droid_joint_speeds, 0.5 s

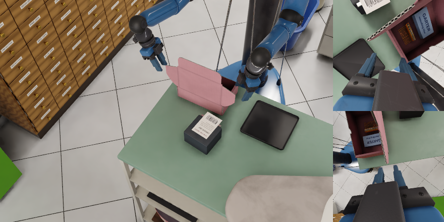R joints 8 25 80 25 -107 -91, 575 -198 992, 0 41 -91, 100 -1 0, 29. L joints -1 9 98 12 -102 -39, 509 161 957, 9 -21 -97, -69 -72 9, 67. Torso joints 803. Base. Camera 1505 512 2324, -45 -35 -82, -52 85 -7

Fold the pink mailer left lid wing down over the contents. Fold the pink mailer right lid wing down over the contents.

[0.00, 0.00, 0.00, 0.00, 0.00, 0.00, 0.69, 0.26, 0.45, -0.54, 0.41, -0.13, -1.56, 0.28, 0.000, 0.000, 0.000, 0.000]
